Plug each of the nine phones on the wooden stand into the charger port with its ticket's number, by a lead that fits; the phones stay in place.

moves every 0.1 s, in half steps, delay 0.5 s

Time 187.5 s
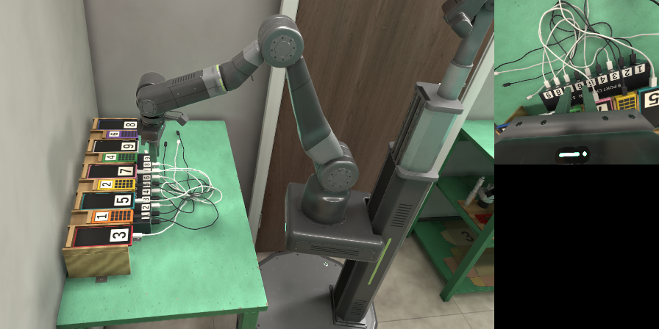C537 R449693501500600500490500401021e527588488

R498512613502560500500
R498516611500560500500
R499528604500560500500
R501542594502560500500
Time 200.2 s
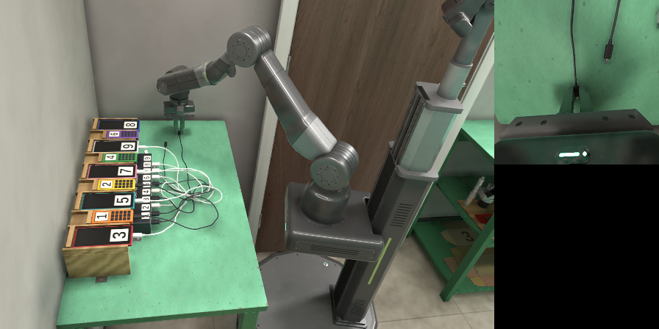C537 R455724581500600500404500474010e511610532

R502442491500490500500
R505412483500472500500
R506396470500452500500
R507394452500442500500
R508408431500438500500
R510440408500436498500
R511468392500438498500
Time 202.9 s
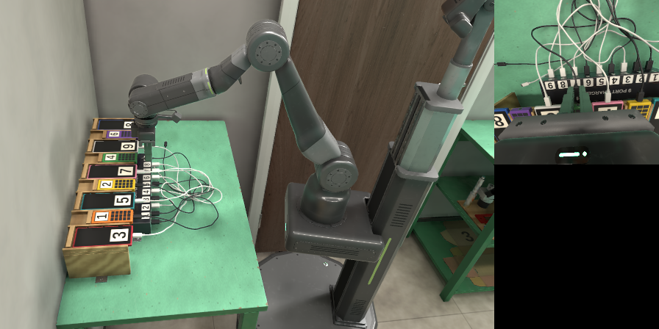C537 R441698504500600501517501402010e520593490

R503498504
hold
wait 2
R491500498498500500500
R481498496
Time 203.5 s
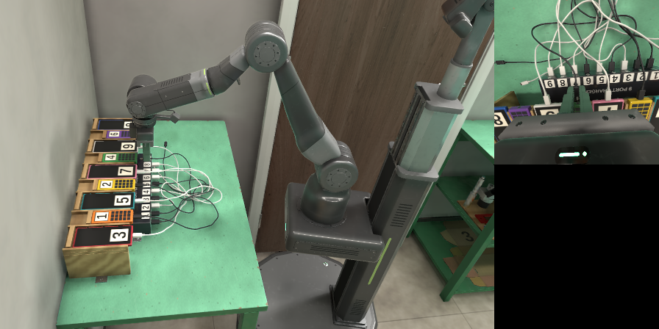C537 R440698504500600501517501402010e519593490

R479498496498500502500
R481500496499500504500
R479500498
R481500498
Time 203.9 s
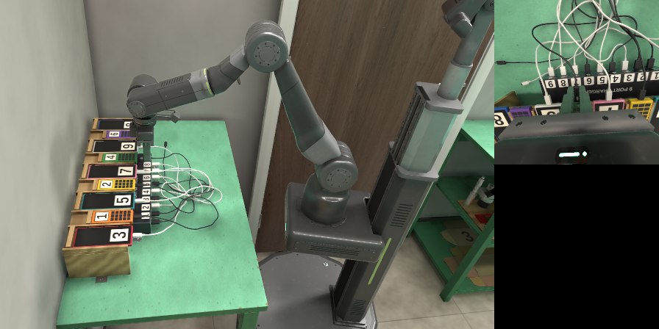C537 R440698505500600501517501402010e520593490

R481500498499500506500
hold
hold
R492500500501502504500
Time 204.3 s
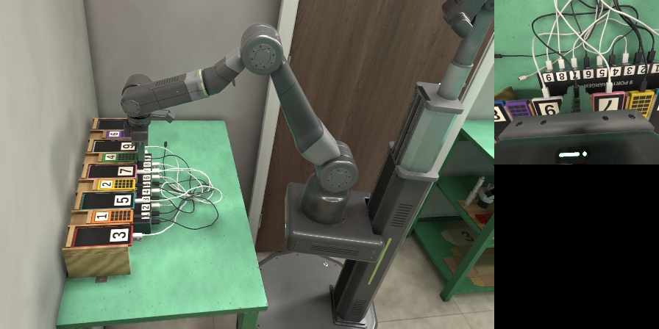C537 R436698504499600499517500402010e517595490

R500500500502502500511
R502500500
R502500500500500502500
hold
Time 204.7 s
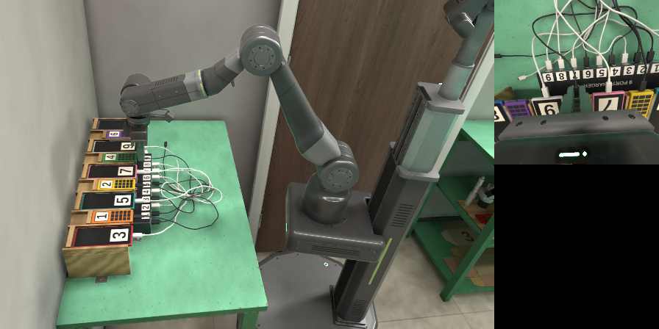C537 R436698504500600499518499402010e516596490

hold
hold
hold
hold
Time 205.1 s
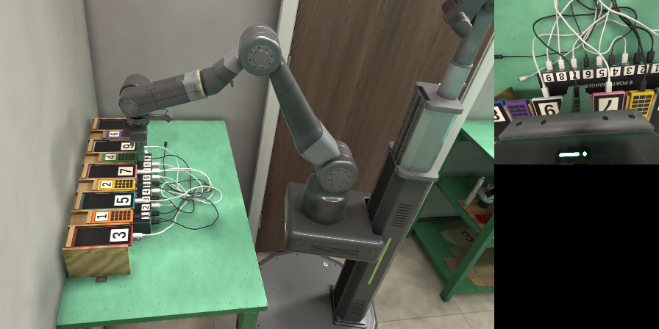C537 R436698504501600500517500401010e516596490

hold
R512478508498500502485
R523458522
R538464556500500508500
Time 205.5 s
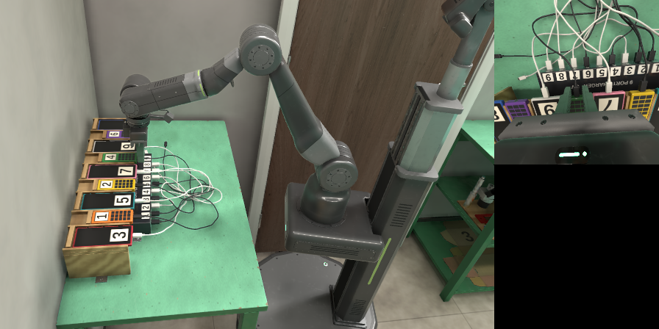C537 R436698504500600500517500401021e516595490

R545484589499500515500
R548494607497500517500
R542504608496500519500
R527528603495500526500
R509554596496500531500
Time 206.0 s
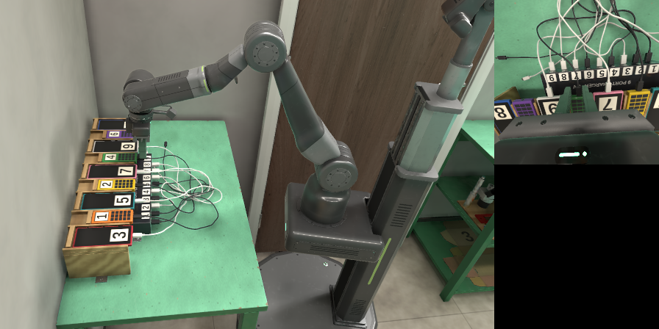C537 R438694506499600499517499401021e520593491

R488574580495500536500
R470584563495500538500
R448582533495502536500
R430572508495502534500
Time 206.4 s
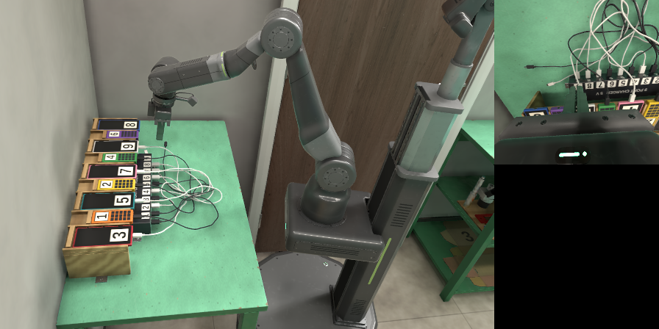C537 R448693527486599497517499401002e530587501

R431550494497500525500
R443526489499500515500
R450510486
R459504488
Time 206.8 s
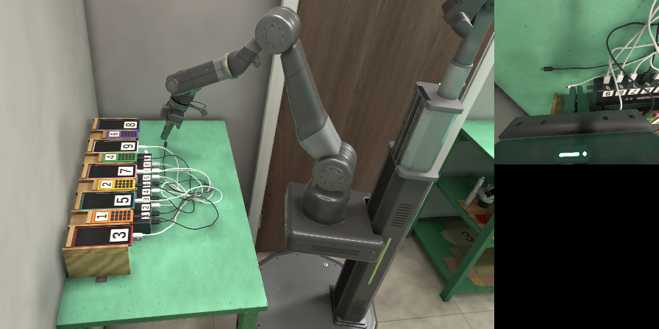C537 R445708545462592493517499402002e526591512

R476500493
R493498497
hold
hold
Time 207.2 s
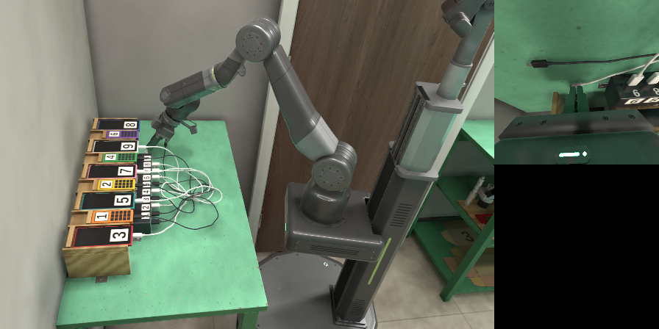C537 R431719546446583491517500401002e516600518

hold
hold
hold
R502498498
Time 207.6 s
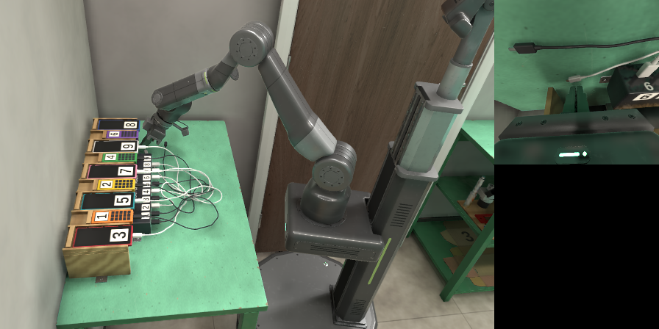C537 R425720544445583491517500401002e512602517

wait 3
R502506500
R504514499500498500500
R515514503501498496500
R526506505502500489500
R532502506501500485500
R534504507501500485500
R535504509503500485500
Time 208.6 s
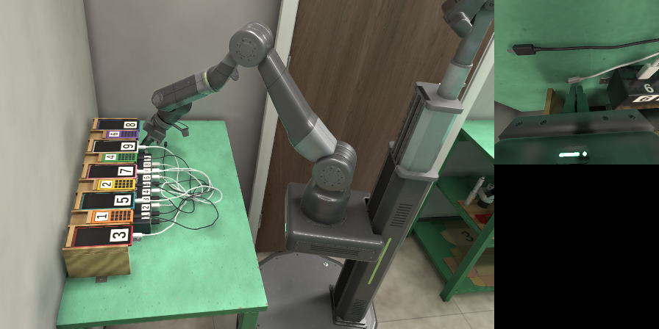C537 R426721544445583491517500401002e512603517

R535504509503502485500
R532504508503502485500
R530504506502500487500
R519502502500500492500
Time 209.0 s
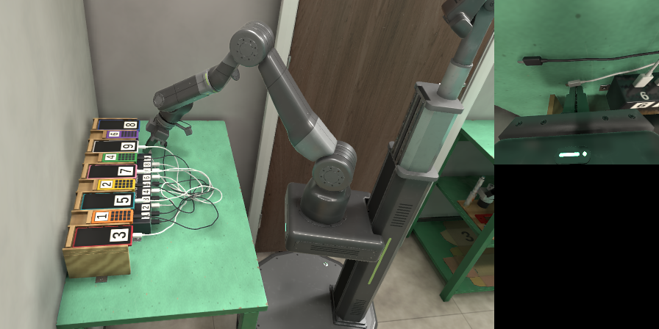C537 R430722545451587491518500402002e512602517

hold
hold
R503482504502508498519
R506468509501518496500
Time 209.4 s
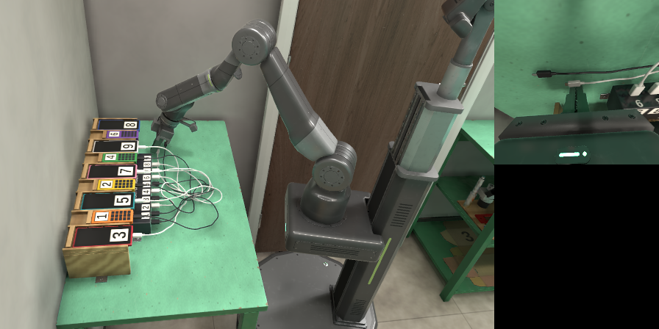C537 R437723547461592493517500401002e514601517

R506470511500536492500
R507482513500554488500
R507492513499562486500
R511494514497564484500
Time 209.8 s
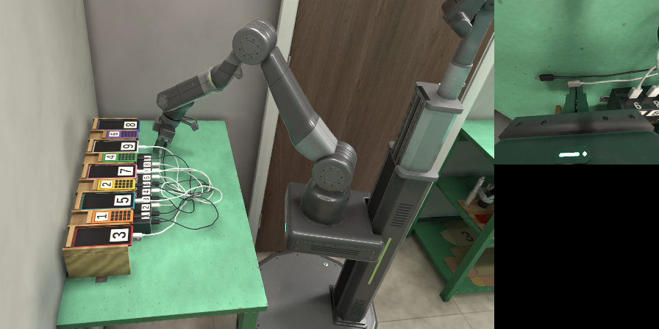C537 R438723548463593494516500401002e514601517

R511496516495564485500
R511496516493564487500
R511496516492564489500
R511494516490562490500
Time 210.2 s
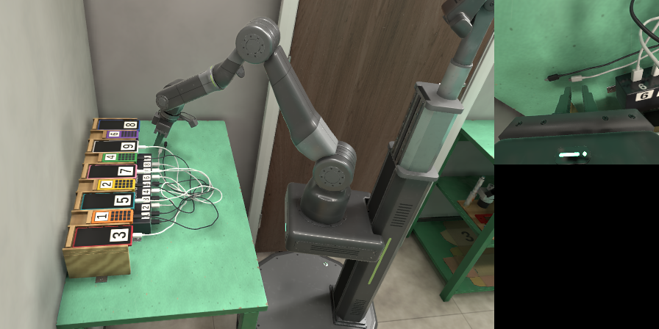C537 R440718551470595504485499401021e516598514

R511496516490562490500
R511496516488564490500
R511494516486564493500
R511496516487560495500
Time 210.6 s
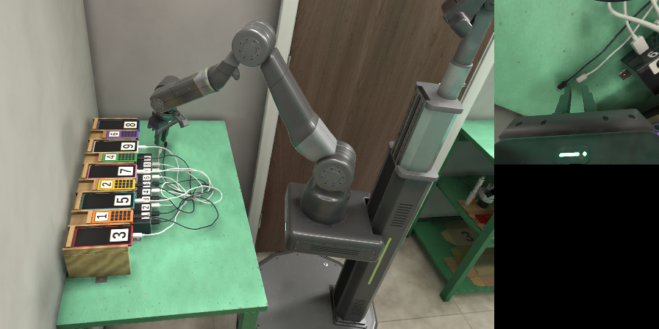C537 R442717554484598511441499419021e514600513

R511504512489548496500
R508510509491534498500
R505508503496518501500
hold
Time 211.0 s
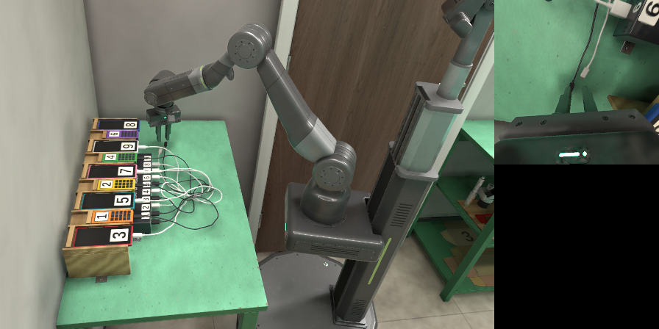C537 R444716558496600507410500456021e511603515

R502498498500500500500
hold
hold
R500510498500502500500
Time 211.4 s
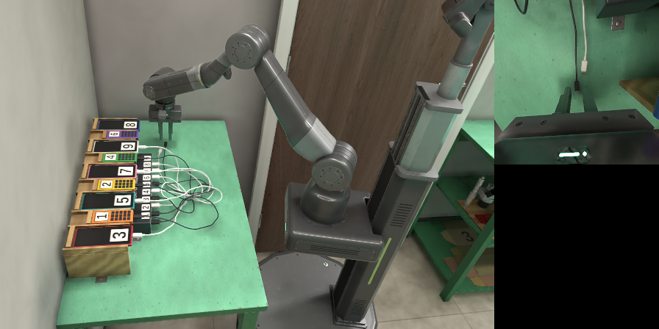C537 R446718561500600500401500487021e510606519

R500522498502504500500
R500526498502504500500
R502522498500504500500
R502514498
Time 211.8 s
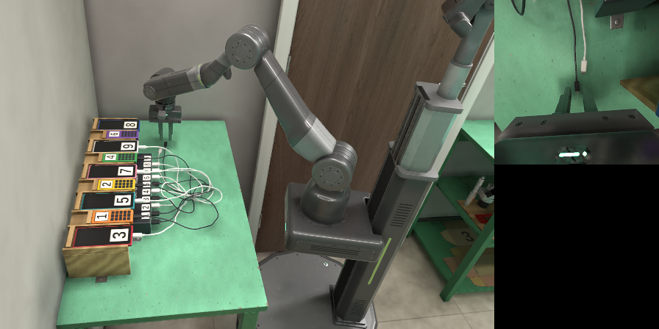C537 R446718561500600500401500488021e510606520

hold
hold
R502498500500500502479
R502498500
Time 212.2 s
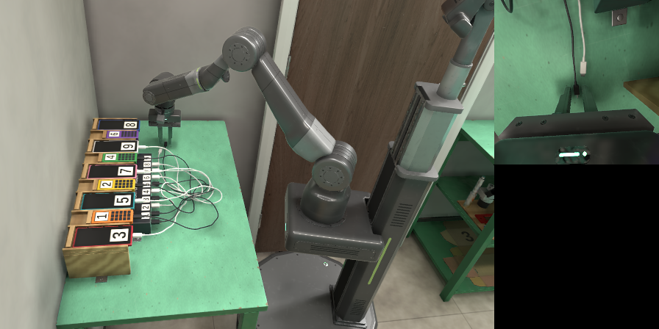C537 R445723560500600500400500490021e508608520

hold
hold
hold
hold
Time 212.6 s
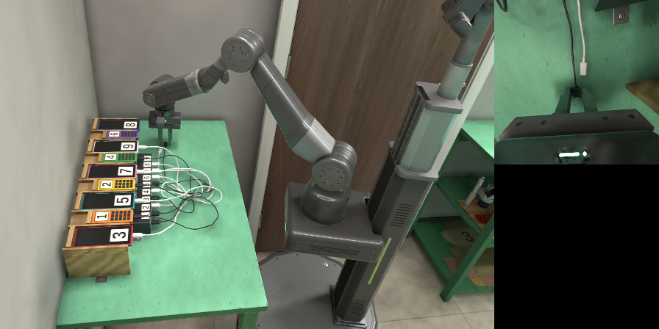C537 R445724560500600500400500491021e507609520

hold
hold
R502474498500496500500
R504450497500486500500
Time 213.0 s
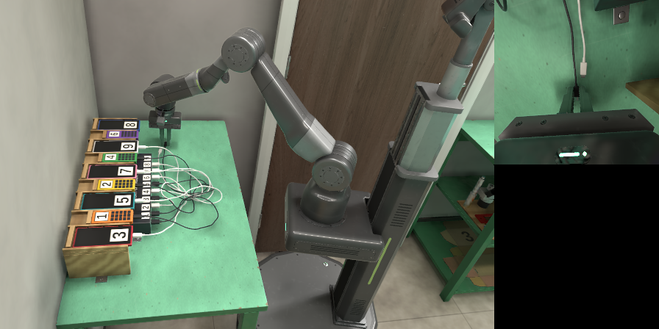C537 R445724560500600500400500491010e507609520

R505438497500466500500
R507438496500446500500
R509436496500438500500
R509434494500436500500
R508438490500436500500
R507444486502436500500
